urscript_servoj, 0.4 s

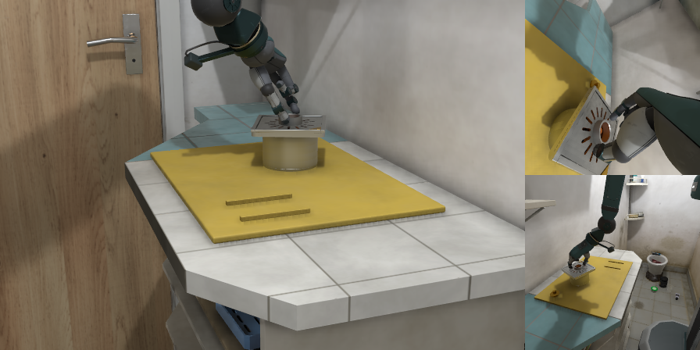R joints -30 73 94 -34 -38, 575 292 953, 41 -19 -89, 50 87 4, 32, tips 15 14 124, 15 79 125, 7 43 72. Torso joints 936. Base. Camera 277 -839 1186, 21 94 -28, 98 -22 -1
servoj([-0.5312, 1.2816, 1.6484, -0.5995, -0.6659])
rq_move(170)
set_thumb([0.015, 0.014, 0.124])
set_index([0.015, 0.079, 0.125])
set_middle([0.007, 0.043, 0.072])
set_torso([0.936])
set_base([0.000, 0.000, 0.0000])

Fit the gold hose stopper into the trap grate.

servoj([-0.5983, 1.2617, 1.5566, -0.4910, -0.6973])
set_middle([0.007, 0.044, 0.074])
set_base([0.000, 0.000, 0.0001])
